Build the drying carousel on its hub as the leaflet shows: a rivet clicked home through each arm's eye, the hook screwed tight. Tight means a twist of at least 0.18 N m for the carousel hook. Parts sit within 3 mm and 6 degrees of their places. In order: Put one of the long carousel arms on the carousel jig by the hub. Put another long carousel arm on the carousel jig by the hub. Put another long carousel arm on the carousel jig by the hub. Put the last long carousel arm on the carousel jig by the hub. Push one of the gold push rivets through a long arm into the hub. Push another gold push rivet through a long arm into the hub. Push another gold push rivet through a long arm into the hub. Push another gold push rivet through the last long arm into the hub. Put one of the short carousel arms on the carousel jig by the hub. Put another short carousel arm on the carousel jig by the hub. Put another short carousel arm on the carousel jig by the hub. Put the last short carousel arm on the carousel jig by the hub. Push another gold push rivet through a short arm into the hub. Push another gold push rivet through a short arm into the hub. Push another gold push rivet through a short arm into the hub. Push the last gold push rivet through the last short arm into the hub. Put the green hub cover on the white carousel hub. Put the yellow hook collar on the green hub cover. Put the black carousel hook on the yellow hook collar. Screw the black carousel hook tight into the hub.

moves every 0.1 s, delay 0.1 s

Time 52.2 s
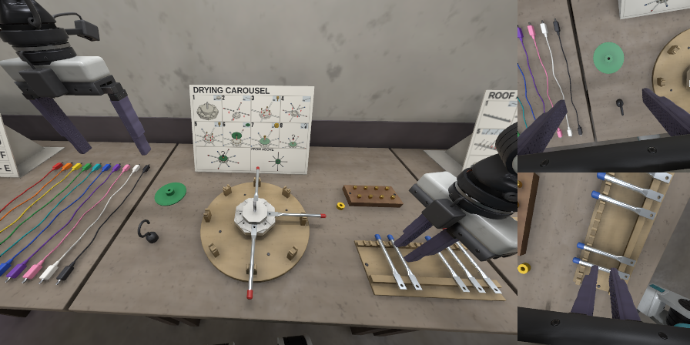C543 R577600287499600500519500402019e634541238 L416562326500600500600500497128e382512261

R532501499500481499500
R531501499500481499500
R530501500500482499500e499506479
R529501500500482500500e499507483
R528499500500482500500
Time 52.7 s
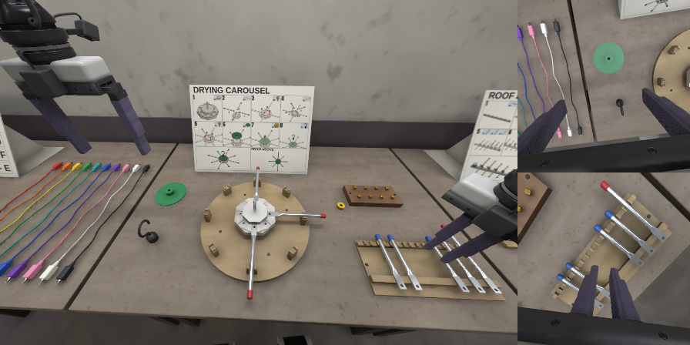C543 R594600287500600500551500414019e635544224 L416562326500600500600500497128e382512261

R527499500500481499500
R526500501500481499500
R524501501500482499500
R522501500500482499500
R522502500500482500500
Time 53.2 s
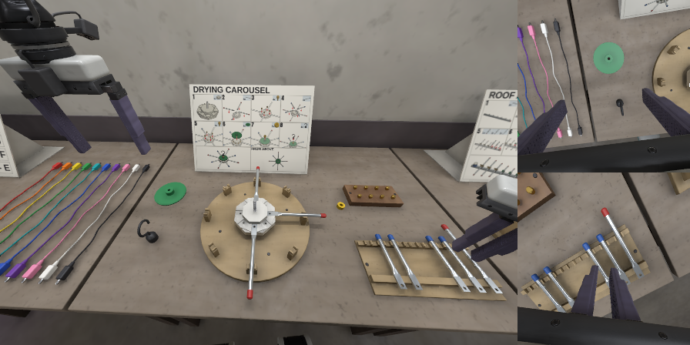C543 R608600287499600500575500434019e635545217 L416562326500600500600500497128e382512261

R522504500500482500500
R520506499500482499500e499504492
R516509498500481499500e499505493
R510511499500481500500
R505513500500482500500
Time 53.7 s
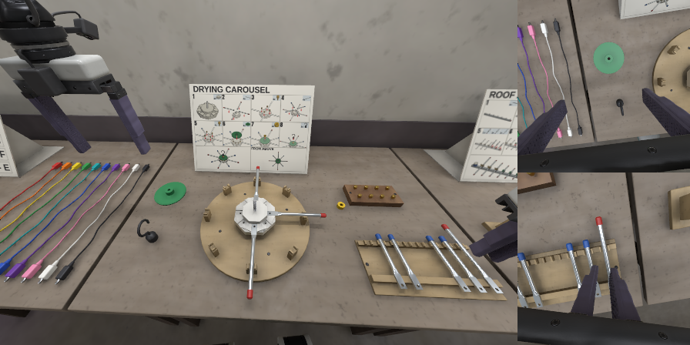C543 R619602286500600500594500467019e634546214 L416561326500600500600500497128e382512261

R501513500501482499500
R500513499501483499500
R500513499500490500500
R500512500
R500510501
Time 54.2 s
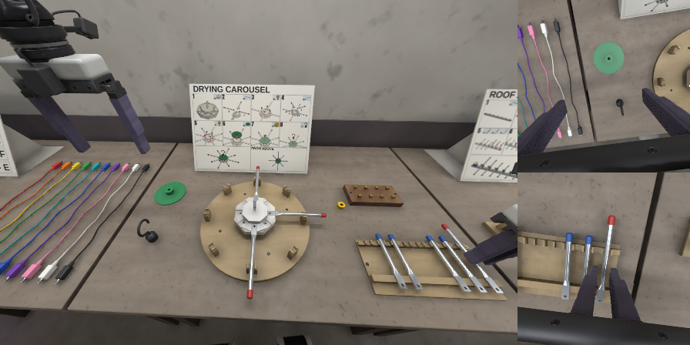C543 R621609286500600500600500497019e634545212 L416561326500600500600500497128e382512261

R500508501
R500504501
R500501501
hold
hold
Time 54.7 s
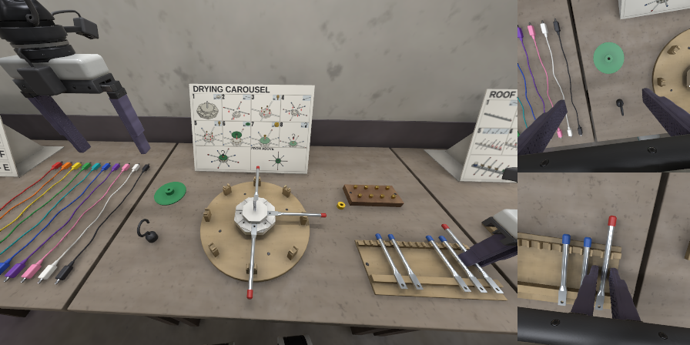C543 R621613286500600500600500496019e634545212 L416561326500600500600500497128e382512261

R500500500500500500481
hold
hold
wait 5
R500494499
R501489499
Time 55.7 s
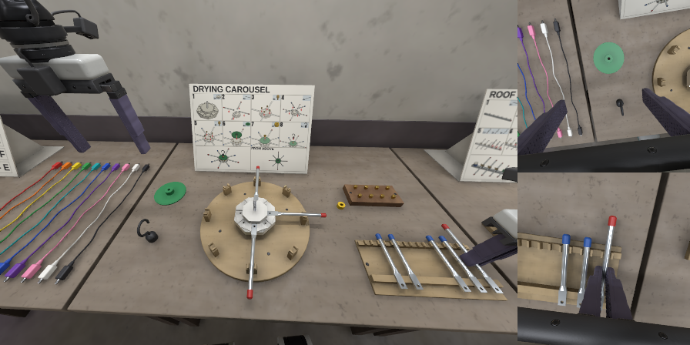C543 R621613286500600500600500496007e634545212 L416561326500600500600500497128e382512261

R500487500
R499487500
R499486501
R500485501500501500500e500504504
R499485501500508500500
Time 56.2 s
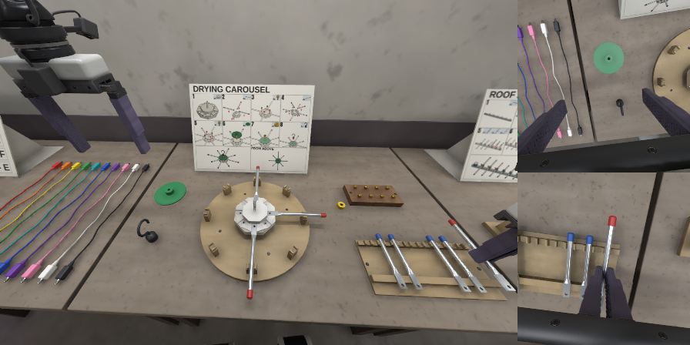C543 R621606286500600500600500496007e634545213 L416561326500600500600500497128e382512261

R496485501500515500500
R492486499500518500500
R489488499499518500500
R485491500499518500500
R482494501500518500500
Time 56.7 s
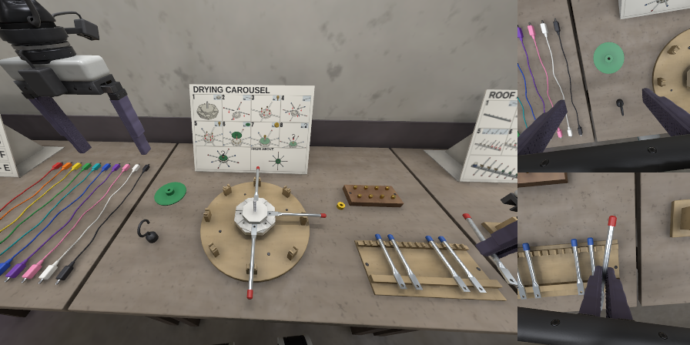C543 R618599287500600500596500471007e634546215 L416562326500600500600500497128e382512261

R480497499500518500500
R479498498500518501500
R478499499500518501500
R477500500500518501500
R477501499500518500500
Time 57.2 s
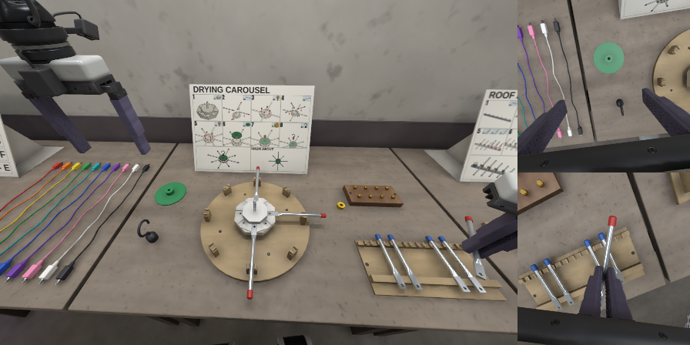C543 R607597286500600500580500440007e635544218 L416562326500600500600500497128e382512261

R477501498500518500500
R477500498500518501500
R476500499500518501500
R475500499500518500500
R475499499500518500500
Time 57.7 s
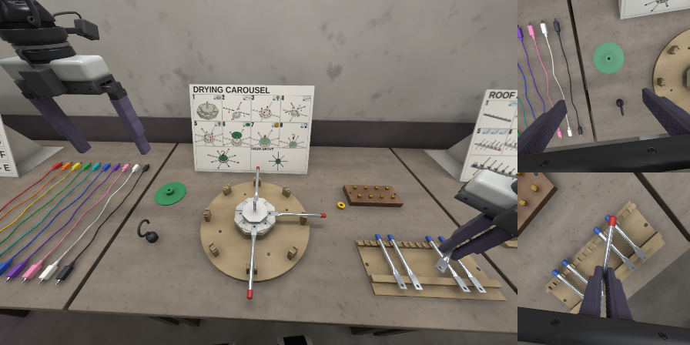C543 R594597286500600500555500417007e635543224 L416562326500600500600500497128e382512261

R475499499500518501500
R474500500500518501500
R473500501500518500500
R472499501500518500500
R472499500500518501500
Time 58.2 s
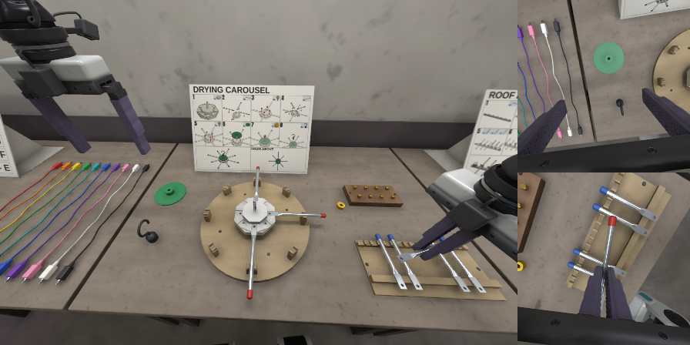C543 R580597285500600500524500403007e635541236 L416562326500600500600500497128e382512261

R472499499500518501500e495493525
R472500499500519500500e494491526
R472501499500519500500
R472500499500518500500
R472500500500518501500
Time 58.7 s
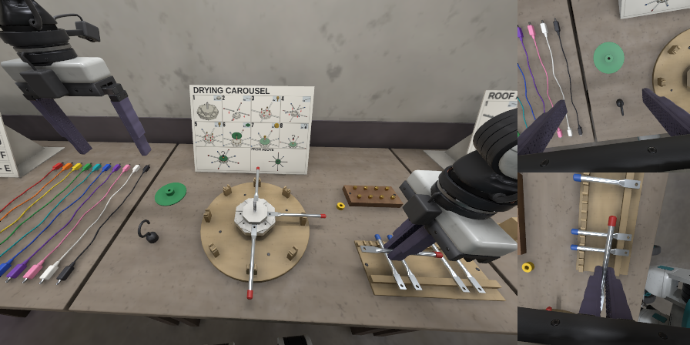C543 R565597285501600500489500401007e631538252 L416562326500600500600500497128e382512261

R471501500501518501500
R471501499500518501500
R471500499500518501500
R472499499500518500500e479489530
R472498500500518500500e477488529
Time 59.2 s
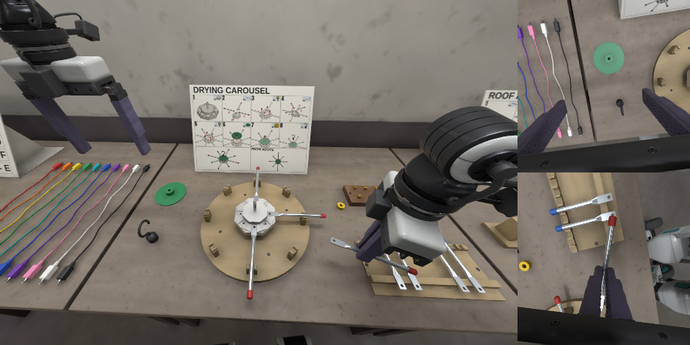C543 R549597284500600500457500410007e622534269 L416562326500600500600500497128e382512261

R471499500500519501500e476490526
R471500499500519501500
R472499499500517500500
R483498499500510500500
R494499499
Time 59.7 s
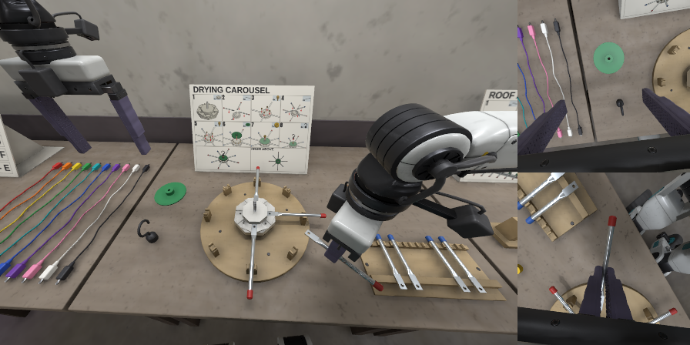C543 R534596284501600500429500430007e608528284 L416562326500600500600500497128e382512261

hold
hold
R488500501500508500500
R477500501500516500500
R471501500500518500500
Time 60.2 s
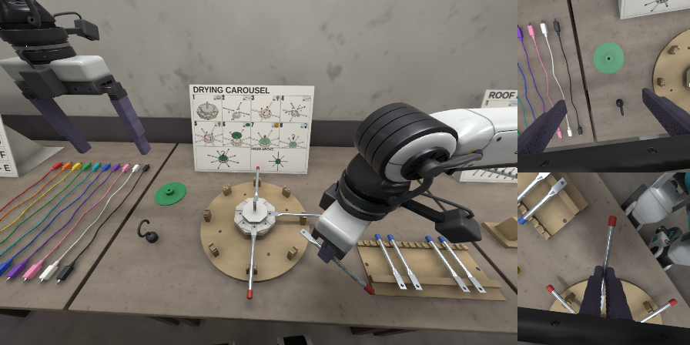C543 R530596284500600500424500435007e605528287 L416562326500600500600500497128e382512261

R471501500501518500500
R471500500501518500500
R471499500500518501500
R472499500500518501500
R472499501500518501500
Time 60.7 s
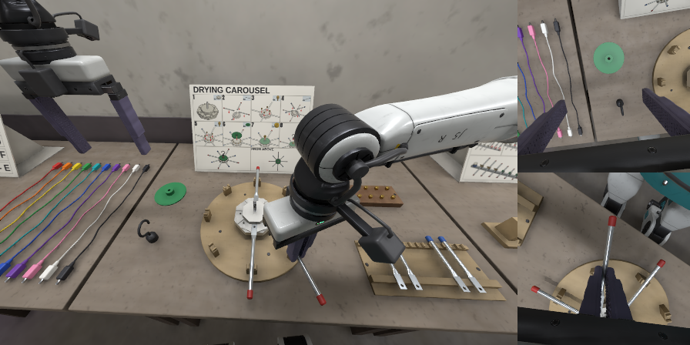C543 R516596284501600500408501462007e588524296 L416562326500600500600500497128e382512261

R472499503500518501500
R473499505500518500500e473492506
R474499507500518500500
R475500508501517500500
R476500507501517501500
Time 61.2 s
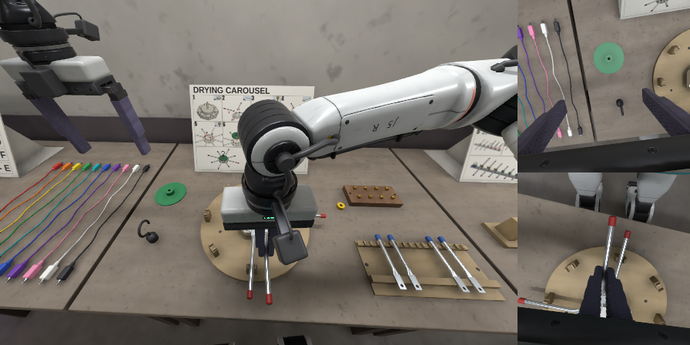C543 R500596285501600500400501499007e572521300 L416562326500600500600500497128e382512261

R475499507500518501500
R476499507500518501500
R477500507500518500500
R479501507500518500500
R480501508501518500500
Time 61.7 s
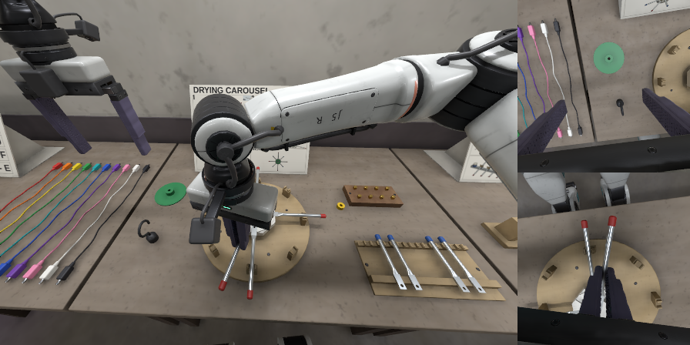C543 R486596289500600500406501533007e559520301 L416562326500600500600500497128e382512261

R481500510501518501500
R482499512500518501500
R484500514500518500500
R486501516500518500500
R489501518501518500500
